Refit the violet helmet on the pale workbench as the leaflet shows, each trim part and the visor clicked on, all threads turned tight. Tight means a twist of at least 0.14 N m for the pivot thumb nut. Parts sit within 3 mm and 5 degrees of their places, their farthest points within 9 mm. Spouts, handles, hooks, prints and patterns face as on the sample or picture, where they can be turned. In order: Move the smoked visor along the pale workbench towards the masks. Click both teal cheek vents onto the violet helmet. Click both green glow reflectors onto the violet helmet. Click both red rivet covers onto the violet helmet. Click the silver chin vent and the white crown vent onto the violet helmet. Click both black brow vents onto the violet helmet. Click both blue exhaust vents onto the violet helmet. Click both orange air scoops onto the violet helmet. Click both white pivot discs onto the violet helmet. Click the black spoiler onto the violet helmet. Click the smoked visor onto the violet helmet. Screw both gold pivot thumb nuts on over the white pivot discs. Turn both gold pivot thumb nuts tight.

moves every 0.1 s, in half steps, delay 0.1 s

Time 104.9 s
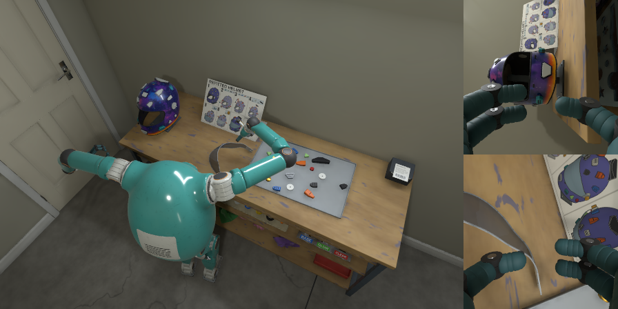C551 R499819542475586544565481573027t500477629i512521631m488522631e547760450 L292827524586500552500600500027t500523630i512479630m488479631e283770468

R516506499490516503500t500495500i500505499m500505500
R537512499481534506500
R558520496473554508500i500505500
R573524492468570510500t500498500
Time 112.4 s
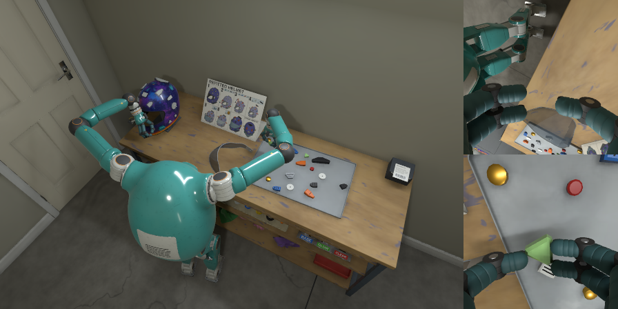C551 R540825528501600500578500437021t500479629i512517631m488517630e545756454 L366802532535587466518530594027t500523630i512479630m488479631e299742493

R500498500
L500500500500500500500
hold
B500500499
B500498493
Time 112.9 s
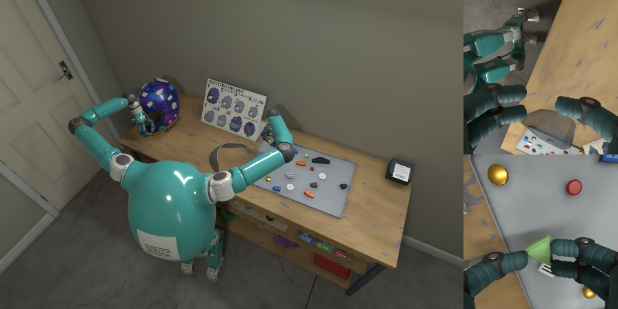C551 R540825528501600500578500437021t500479629i512517631m488517630e545756454 L366801532533589468520526594027t500523630i512479630m488479631e300741493

B500493482
B500488469
B501484457
B501480447
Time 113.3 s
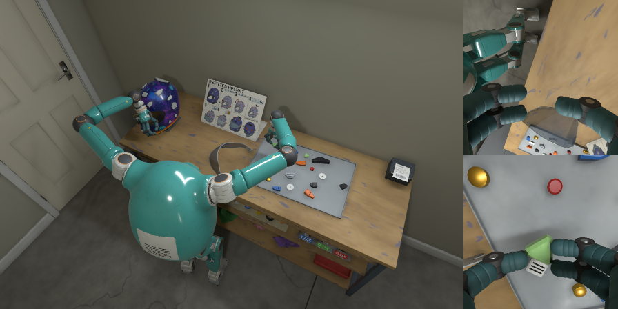C551 R548824521501600500574499433021t500479629i512517631m488517630e549756447 L374801534532589466525527593027t500523630i512479630m488479631e306741498

B500476438
B500474431
B500472427
B499471426
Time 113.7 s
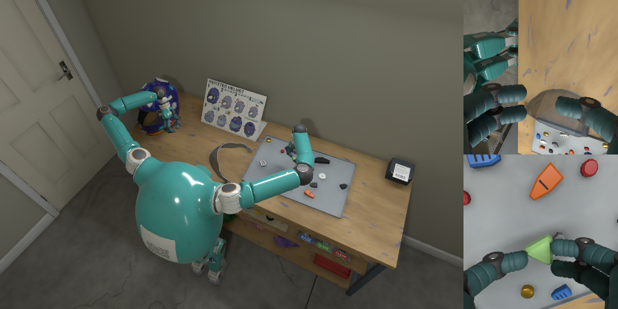C551 R575825492501600500561499421021t500479629i512517631m488517630e562756419 L406801537525589461541527587027t500523630i512479630m488479631e332741514

B499472426
B500473428
B500475433
B500478440
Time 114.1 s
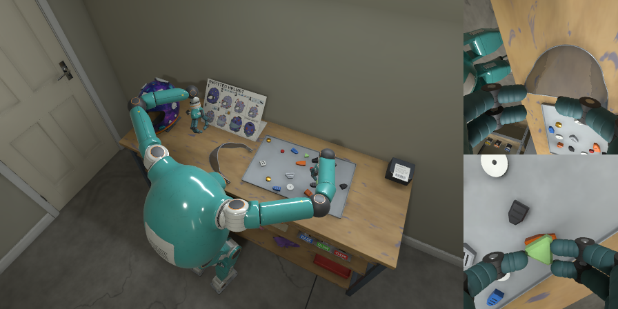C551 R599825451501600500542500409021t500479629i512517631m488517630e571756382 L445800532515589456560527575027t500523630i512479630m488479631e368741527

Rt500514491i500488494m500490496 B500481449
B500485460
B500489472
B500494484
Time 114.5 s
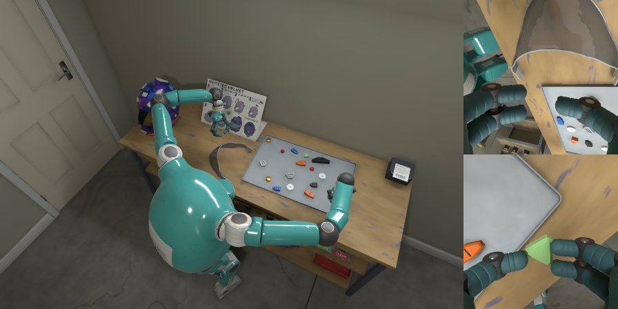C551 R611825419500600500527500404021t500479629i512517631m488517631e571756356 L471800524508589455571527565027t500523630i512479630m488479631e394741530

B501498492
B503497490
B506494478
L504500499 B508490464
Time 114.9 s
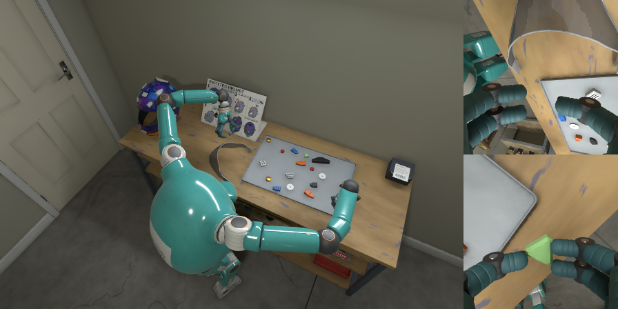C551 R612824411501600500523500403021t500479629i512517631m488517631e571756350 L477801522507589454574526562027t500523630i512479630m488479631e401741531

B511486452
B513483443
B514481435
B515480429
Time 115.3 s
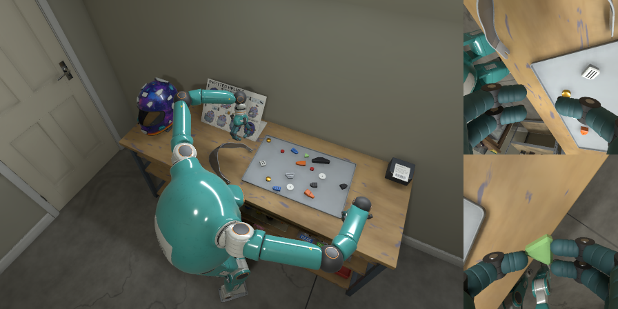C551 R619825386501600500509499400021t500479629i512517631m488517631e570756331 L501801514500589454582527551027t500523630i512479630m488479631e426741534

B516479426
B517478425
B517478425
B516479429
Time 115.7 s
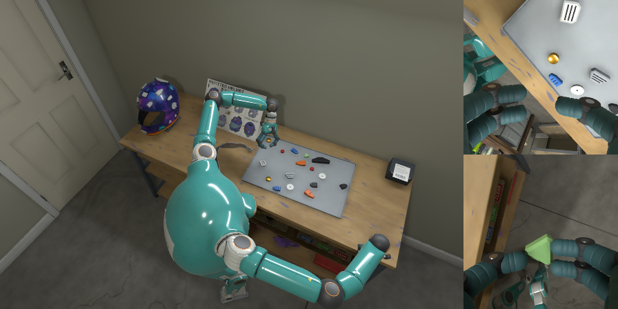C551 R623825345501600500487500401021t500479629i512517631m488517631e562756302 L536801496490589455591527532027t500523630i512479630m488479631e468741532

B514481435
B512484443
B510487452
B508490463
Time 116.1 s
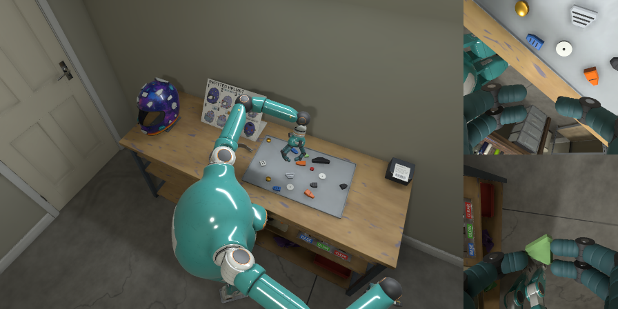C551 R619825307500600500467500406021t500479629i512517631m488517631e550756278 L564801473481589458595527513027t500523630i512479630m488479631e504741522

B506493475
B503497488
hold
hold
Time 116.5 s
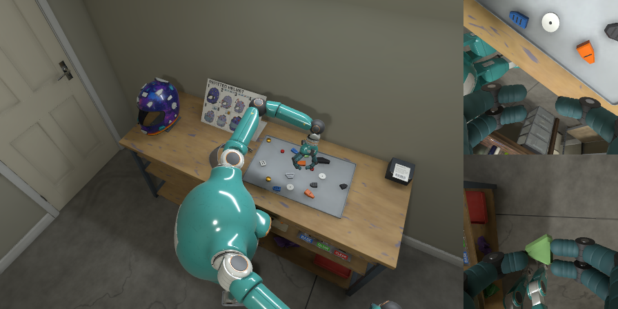C551 R614825292500600500459500409021t500479629i512517631m488517631e544756269 L573801462477589460596527505027t500523630i512479630m488479631e518741516

L507510521501504497500t500503500i500496500m500496500 B500500500
L517522541502510493500
L526534563505516490500t500503500i500497500
L532542582506520486500
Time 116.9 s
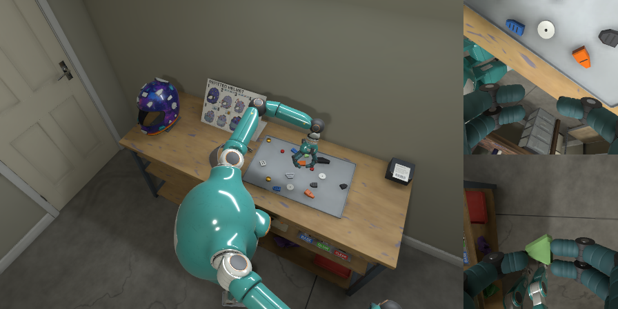C551 R614824293500600499460500409021t500479629i512517631m488517631e544756269 L574802465478589461597525503029t500524630i512477630m488477631e518742516

L536550594508522485500
L537552597510522484500
L537554597512522484500
L539558597514524483500
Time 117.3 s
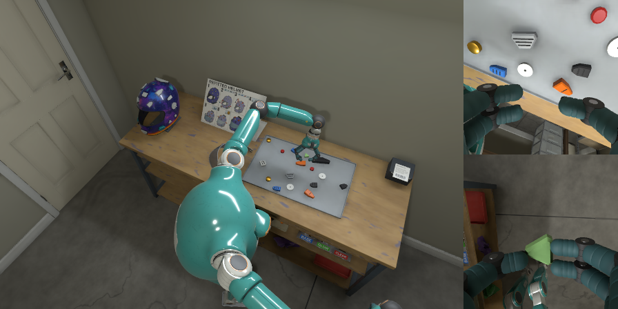C551 R614825293500600499460500409021t500479629i512517631m488517631e544756269 L582813486483594469598514487033t500526629i512475631m488475631e519746516

L538560595515522483500
L538560593520520483500
L535558583522518485500e518518490
L531554572522516485500
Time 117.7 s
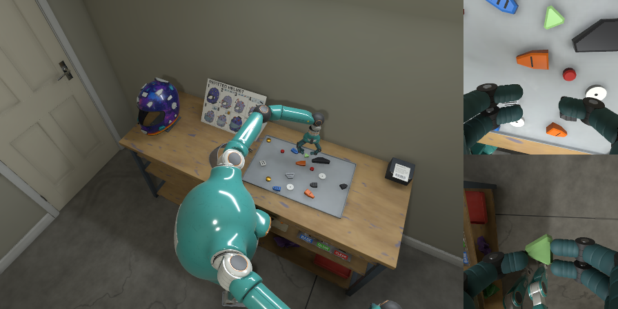C551 R614825292500600499460500409021t500479629i512517631m488517631e544756269 L590825505489597480596506474033t500526629i512475631m488475631e524752514

L524544551520510485500
L515536535519506488500
L509520516512502492500
hold
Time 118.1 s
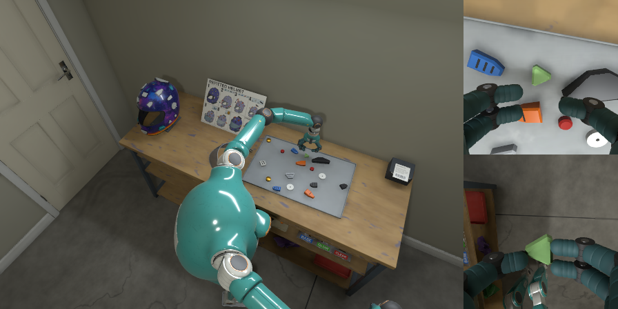C551 R614825292500600499460500409021t500479629i512517631m488517631e544756269 L596837520499600498593500464033t500526629i512475631m488475631e526755513

L500500500
L500500500
L500502500
L498516501
L497530503500502500500
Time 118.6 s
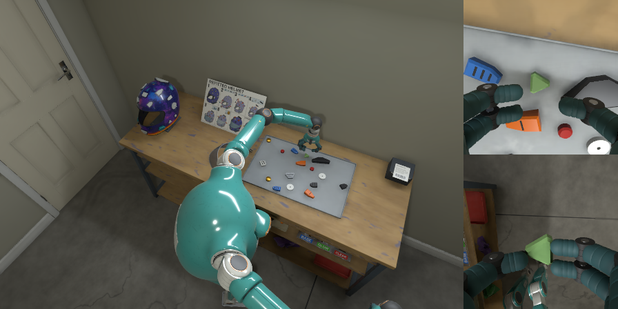C551 R614825292500600499460500409021t500479629i512517631m488517631e544756269 L597838521500600500593500464033t500526629i512475631m488475631e525756513

L497540503
L499538503500502500500
L499534503
L498526501
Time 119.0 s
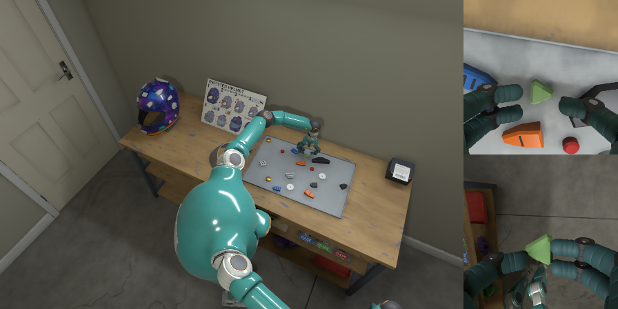C551 R614825293500600499460500409021t500479629i512517631m488517631e544756269 L596845522500600500593500463033t500526629i512475631m488475631e526759513

L500520500
L500514500
L500510500
L500508500
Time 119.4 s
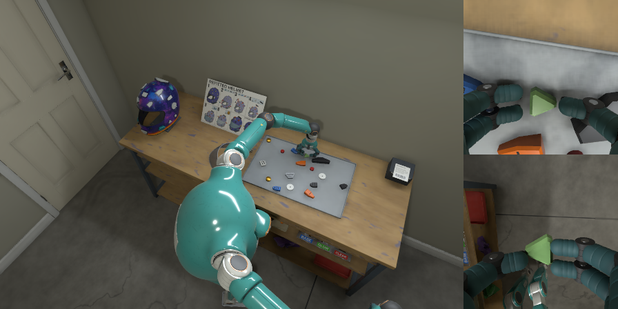C551 R614825292500600499460500409021t500479629i512517631m488517631e544756269 L596850522500600500593500463033t500526629i512475631m488475631e527762512

hold
hold
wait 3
L502498499
hold
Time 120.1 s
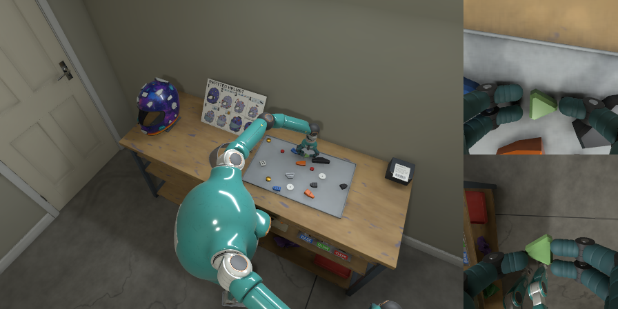C551 R614825292500600499460500409021t500479629i512517631m488517631e544756269 L596851522500600500593500463033t500526629i512475631m488475631e528763512

hold
hold
Lt500493500i500505500m500505500
hold
Li500505500m500505500
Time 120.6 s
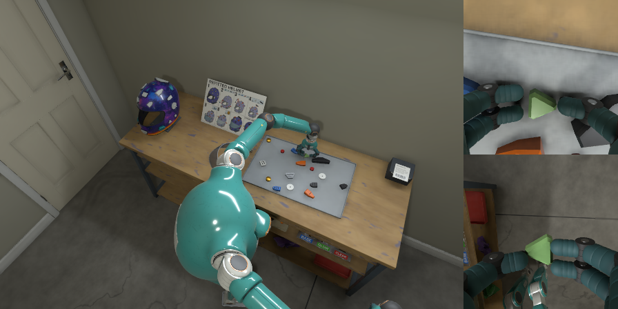C551 R614825292500600499460500409021t500479629i512517631m488517631e544756269 L596851521500600500593500463029t500523630i512477631m488477631e528763512

Li500505500m500505500
Lt500503500i500505500m500500499
Lt500498498i500503499m500504498
Lt500492495i500506496m500507496
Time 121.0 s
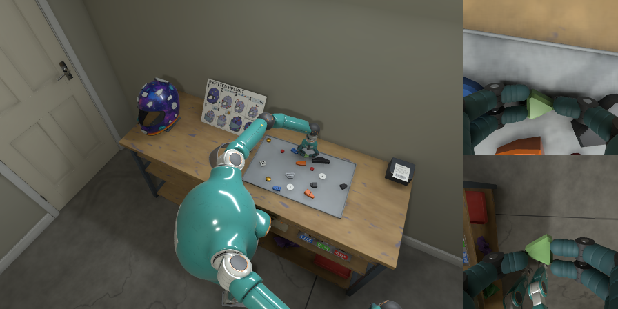C551 R614825292500600499460500409021t500479629i512517631m488517631e544756269 L596851521500600500593500463024t500522630i512482631m488480631e528762512

Lt500489494i500507496m500509496
Lt500492496i500505497m500506498
Lt500491496i500508497m500508498
Lt500490496
hold
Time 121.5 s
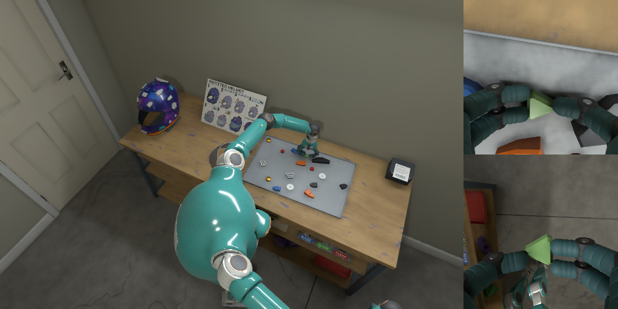C551 R614825292500600499460500409021t500479629i512517631m488517631e544756269 L596851521500600500593500463021t500520629i512482630m488482630e528762512

L500502500t500490495m500508497
R498498507503506501500 L499490496498498501500
R493496519509516503500 L499468490496492499500i500509495m500509496
R490492535514528506500 L500442475489480499500t500489494m500510496
R484490549520540510500 L496420455481466500500t500488494i500510495
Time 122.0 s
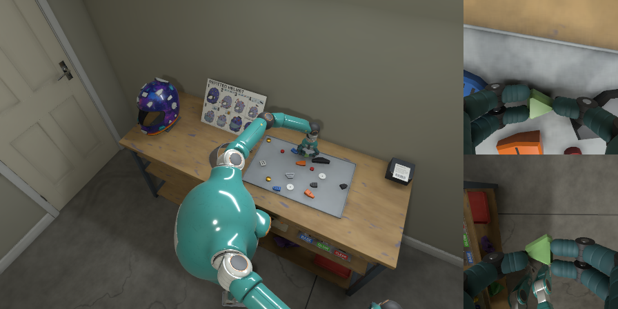C551 R614824295499600503455502411021t500479629i512517631m488517631e544756269 L596848520500600498594499465021t500520629i512482631m488482630e527761513

R479488561524546516500 L496408440473456502500
R479484565526550521500 L496404434470450505500i500511495m500511496
R479484565524552524500 L497404430467446508500t500486492i500512494m500512495
R481482565523552526500 L496402428466446513500
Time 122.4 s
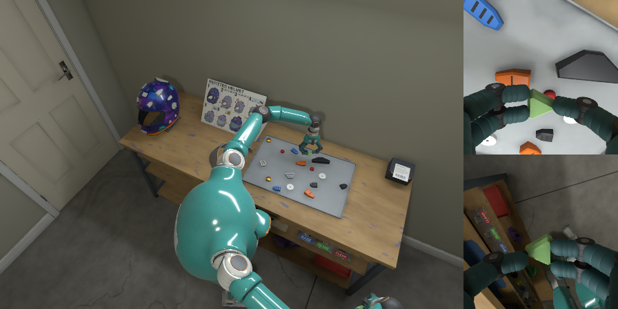C551 R609821307492598521427509432021t500479629i512517631m488517631e545757269 L595828508502598481600497496021t500520630i512482631m488482630e521752516

R481480565522550529500 L497402430465448515500
R481476565522550531500 L495402432466448517500e486466502
R481474565521548533500 L496400434467450521500
R480474563520546538500 L497396436465452523500
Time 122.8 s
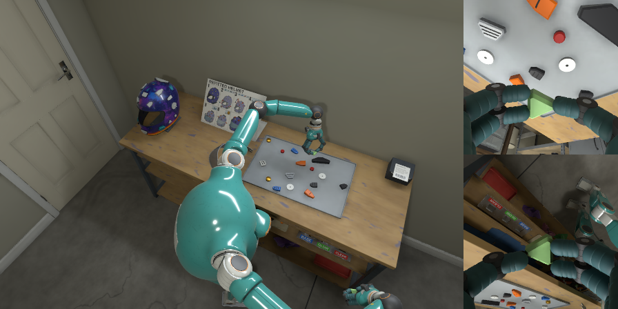C551 R605817322485590541406500466021t500479629i512517631m488517631e545759270 L595807492505591458593511535021t500520630i512482631m488482631e517745517

R480476563519544540500 L495400437465454528500
R482472562517544541500 L496396440465454530500
R481470560516542543500 L495394443464458532500
R481468559517538547500 L493394445464460532500
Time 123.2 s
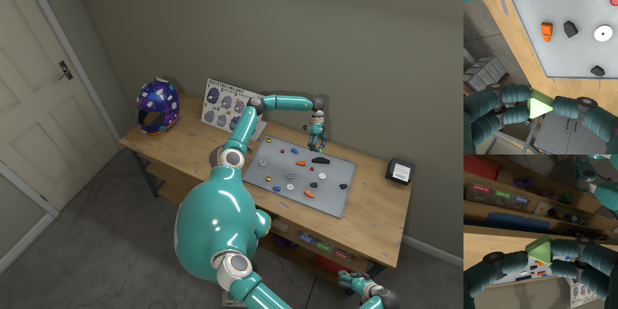C551 R601811337478577560403474498021t500479629i512517631m488517631e546760271 L594784478507579439570540559021t500520630i512482631m488482631e515740517

R484468555516534545500 L494398449467464534500
R484472549514530544500 L496406455470468532500
R487476540510524539500 L497422465474476529500
R491482530507516529500 L496440474479482521500
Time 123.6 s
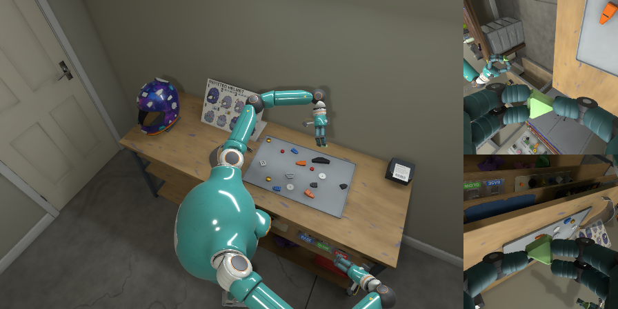C551 R597804349473561575420443517021t500479629i512517631m488517631e547762272 L593761466509563423540569561021t500520630i512482631m488482631e514736516

R495488518505510517500 L497462484488490514500
R498496507 L498486494494496506500
hold
R500500500500500500500
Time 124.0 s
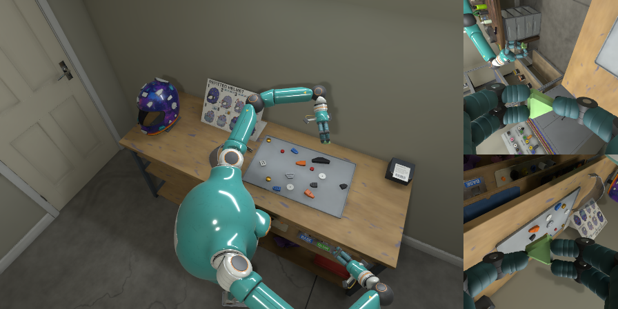C551 R595801354471553580431431521021t500479629i512517631m488517631e547763272 L592751462509556417526579556021t500520630i512482631m488482631e514735516

hold
hold
L500500500
hold
R499500498
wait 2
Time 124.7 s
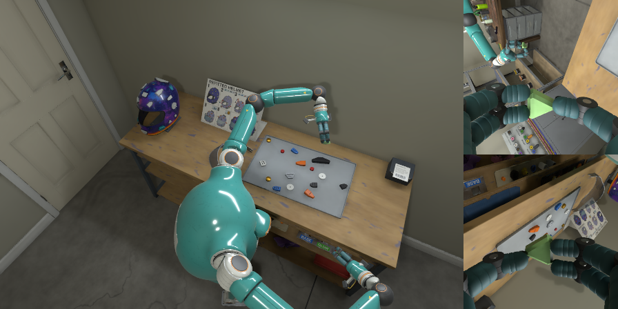C551 R595801354471553580431431521021t500479629i512517631m488517631e547763272 L592752462509556417526579556021t500520630i512482631m488482631e514735516

Rt500514492i500487492
hold
hold
B496503503
B489509508
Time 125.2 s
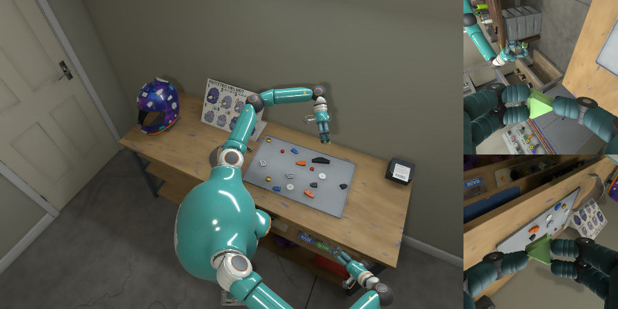C551 R595801354471553580431431521021t500479629i512517631m488517631e547763272 L592752462509556417526579556021t500520630i512482631m488482631e514735516

B480515514
B472521519
B465526524
B461529528
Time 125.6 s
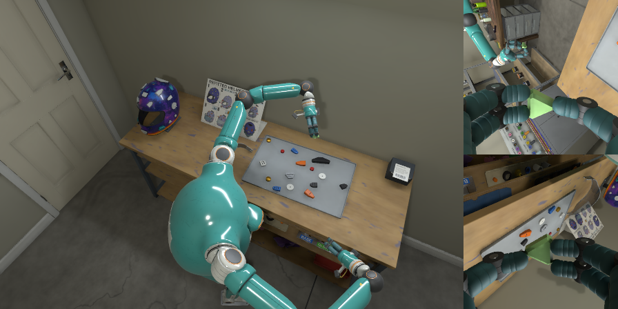C551 R587801367467553578430431517021t500479629i512517631m488517631e543763281 L579752475513556418523579557021t500520630i512482631m488482631e501735523

B458532530
B455533531
B455533532
B456532531
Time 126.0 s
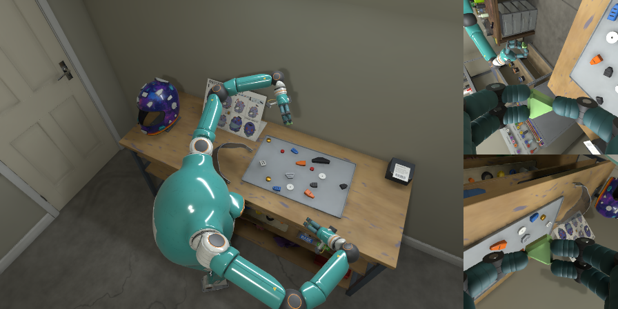C551 R568801391460553575429431511021t500479629i512517631m488517631e533763300 L550752498520555419518579559021t500520630i512482631m488482631e469735538

R501500497 B459530529
B464527526
B470522522
B477517517
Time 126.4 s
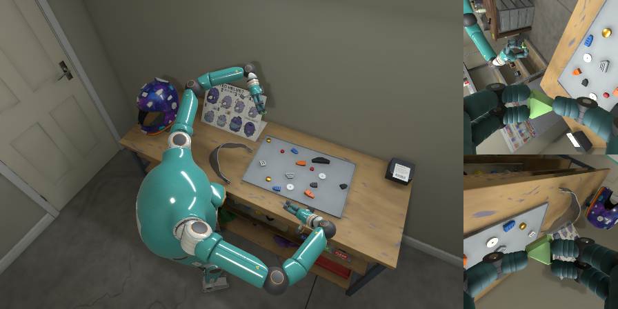C551 R549801411454553571428431505021t500479629i512517631m488517631e522763318 L522752516527555421513579560021t500520630i512482631m488482631e437735549

B485512511
B493506505
B497503502
B496505504
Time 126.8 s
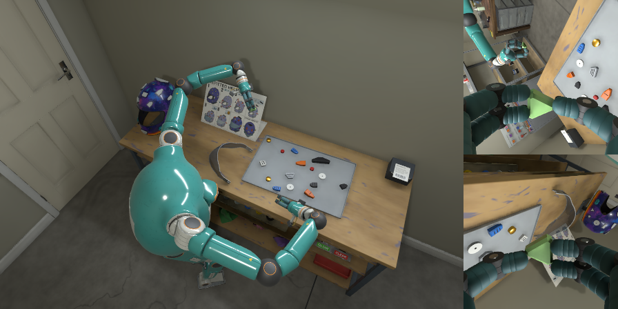C551 R543801417452553570428431503021t500479629i512517631m488517631e517763325 L512752521530555422511579560021t500520630i512482631m488482631e423735553

B492511508
B487517513
B482522516
B479526519
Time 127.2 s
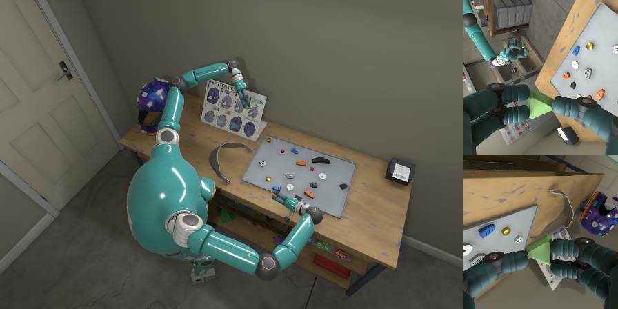C551 R538801424450553568428431500021t500479629i512517631m488517631e515763331 L504752528532556423509579561021t500520630i512482631m488482631e416735556

B477530522
B475532524
B473534525
B472535526
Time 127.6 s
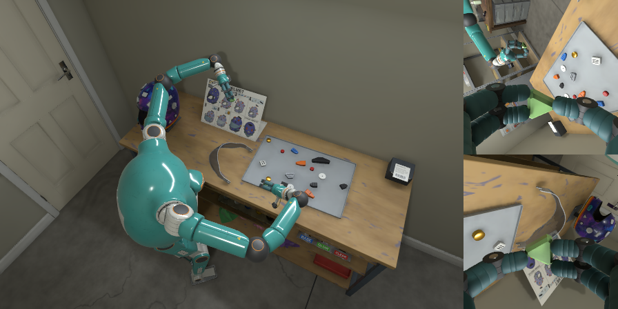C551 R523801442445553565428431496021t500479629i512517631m488517631e507763347 L482752543537556426505579561021t500520630i512482631m488482631e393735565

B471535527
B472534526
B473533525
B475532524
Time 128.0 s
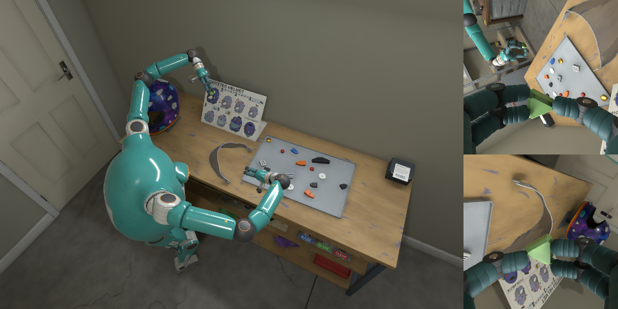C551 R504801461440553560428431490021t500479629i512517631m488517631e496763365 L455752559543555429500579562021t500520630i512482631m488482631e365735573

B478529521
B481525518
B484520515
B487516512
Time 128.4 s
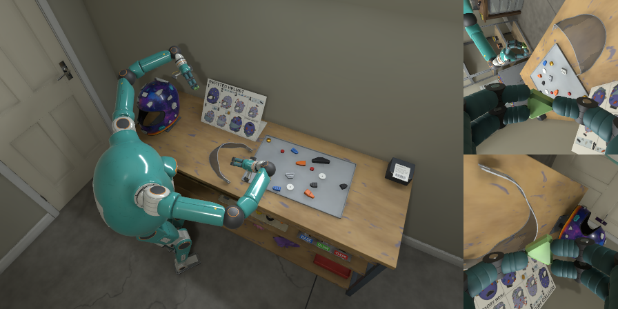C551 R489801474437553556429431486021t500479629i512517631m488517631e485763379 L435752569547555431497579561021t500520630i512482631m488482631e341735579

Lm500512494 B491511508
B496505504
B499502502
B498504503
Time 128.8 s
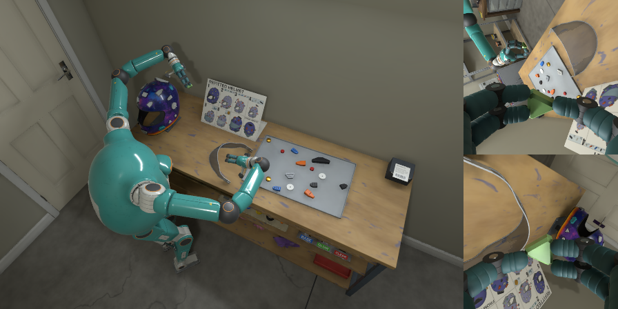C551 R482800480436553555429431484021t500479629i512517631m488517631e481763385 L426752573549555433495579561021t500520630i512482631m488482630e332735580

B496510506
B494515510
B492520513
B490524515
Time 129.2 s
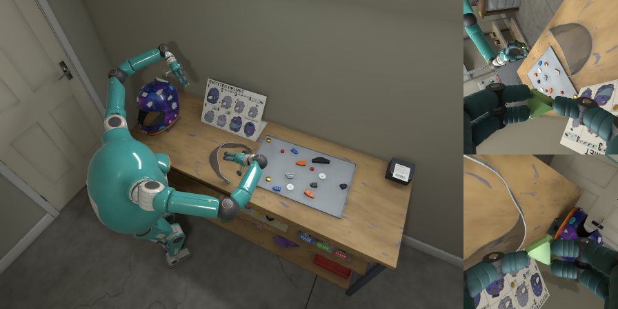C551 R478801485434553553430431482021t500479629i512517631m488517631e479763389 L419752577550556434494579561021t500520630i512482631m488482630e326735582

B488527516
B486530519
B486533521
B485535522
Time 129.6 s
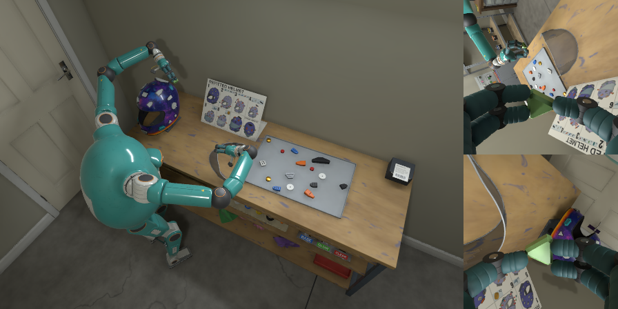C551 R467801497432553550431431479021t500479629i512517631m488517631e471763402 L404752586553556436491579561021t500520630i512482631m488482630e309735587

B485535522
B484536523
B484536523
B484535522
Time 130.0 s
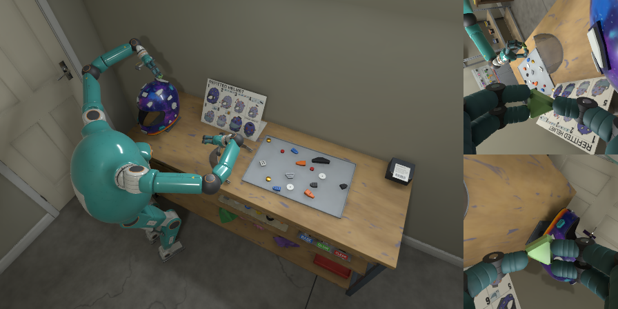C551 R447801516428553545433431474021t500479629i512517631m488517631e460763420 L377752600558556440486579560021t500520630i512482631m488482630e285735593

B485534522
B486532521
B488530519
B489526516
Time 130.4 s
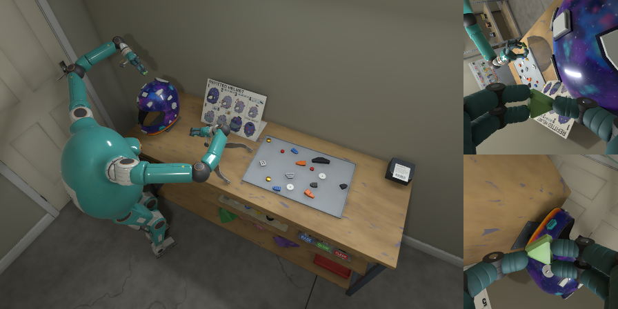C551 R430801529426553540434431470021t500479629i512517631m488517631e448763436 L356752608561555444483579559021t500520630i512482631m488482630e262735597

B490523514
B492519512
B494514509
B496509506
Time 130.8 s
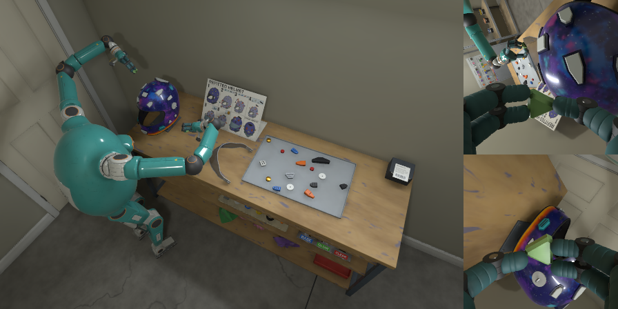C551 R416801539424553537436431467021t500479629i512517631m488517631e439763446 L338752615564555447480579558021t500520630i512482631m488482630e246735599

hold
hold
hold
hold
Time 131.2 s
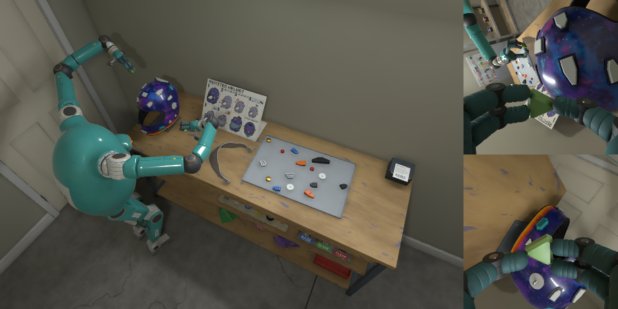C551 R415801540424553536436431466021t500479629i512517631m488517631e437763448 L336752616564555447480579558021t500520630i512482631m488482630e243735599

hold
R492514509488510510500 L495524497490490501500
R485530517475524520500 L492550494478480503500
R474546529460536534500 L485580492464468505500
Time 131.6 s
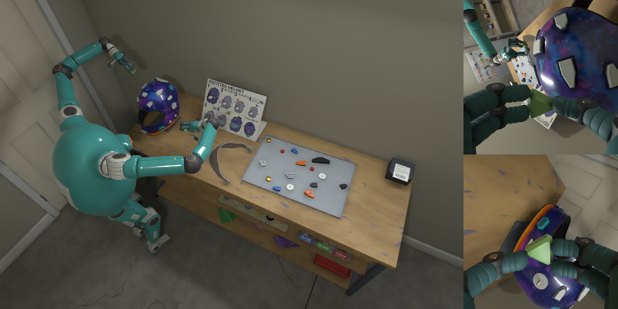C551 R414802541423552537437428470021t500479629i512517631m488517631e437764449 L336753615566554448478580555021t500520630i512482631m488482630e241735598

R466552540449544543500 L480598490454460506500
R462562546443546552500 L474614491443458505500
R461562548443546558500 L472620492439458505500
R459560551442544562500 L471622494434460504500
